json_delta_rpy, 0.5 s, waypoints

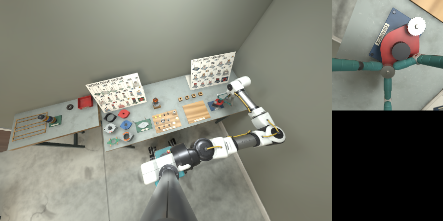R 342 -676 66, 0 0 -100, 100 -7 0, 23, tips 0 -17 168, 16 9 168, -15 9 168. Base. Camera 85 -31 1009, 34 -11 -93, -33 -94 -1

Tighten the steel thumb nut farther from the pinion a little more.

{"arm": {"position": {"x": 0.0, "y": -0.1, "z": 0.5}, "grip": 0.02, "thumb": {"thumb_x": 0.0, "thumb_y": 23.1, "thumb_z": -16.3}, "index": {"index_x": -27.2, "index_y": -15.9, "index_z": -20.1}, "middle": {"middle_x": 26.2, "middle_y": -16.4, "middle_z": -19.3}}, "base": {"forward": -0.1, "left": 0.0, "turn_left": 0.0}}
